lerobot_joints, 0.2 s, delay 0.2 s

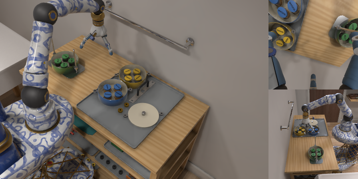R joints -31 33 -28 83 16 68 -82, 563 112 211, 1 1 -100, 12 99 1, 142, tips 0 -102 133, 88 51 134, -88 51 134. Torso joints 463. Base. Camera -299 -773 1121, 57 41 -71, 63 -78 5
{"j1.pos": -31.2, "j2.pos": 32.8, "j3.pos": -27.9, "j4.pos": 82.7, "j5.pos": 16.4, "j6.pos": 68.0, "j7.pos": -81.9, "grip.pos": 100, "thumb_x.pos": 0.0, "thumb_y.pos": -101.9, "thumb_z.pos": 133.2, "index_x.pos": 87.9, "index_y.pos": 50.7, "index_z.pos": 134.0, "middle_x.pos": -88.0, "middle_y.pos": 50.7, "middle_z.pos": 133.9, "t1.pos": 463.0, "forward.pos": 0.0, "left.pos": 0.0, "turn_left.pos": 0.0}

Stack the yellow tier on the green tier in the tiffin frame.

{"j1.pos": -18.1, "j2.pos": 40.4, "j3.pos": -32.2, "j4.pos": 68.6, "j5.pos": 21.5, "j6.pos": 76.2, "j7.pos": -80.4, "grip.pos": 100, "thumb_x.pos": 0.0, "thumb_y.pos": -102.3, "thumb_z.pos": 132.5, "index_x.pos": 88.6, "index_y.pos": 51.0, "index_z.pos": 133.4, "middle_x.pos": -89.0, "middle_y.pos": 51.0, "middle_z.pos": 133.1, "t1.pos": 463.9, "forward.pos": 0.0, "left.pos": 0.1, "turn_left.pos": 0.0}
